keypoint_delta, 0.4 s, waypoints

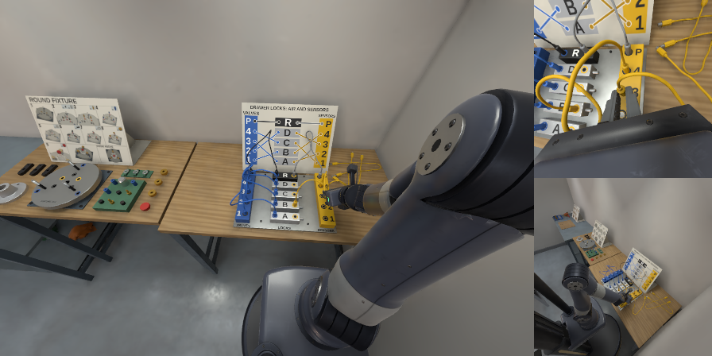R 231 571 393, -17 76 63, 96 -1 27, 13. Base. Camera 662, 0 78 63, 100 0 0

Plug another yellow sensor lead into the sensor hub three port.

R497507505509497505485497499 B500500500
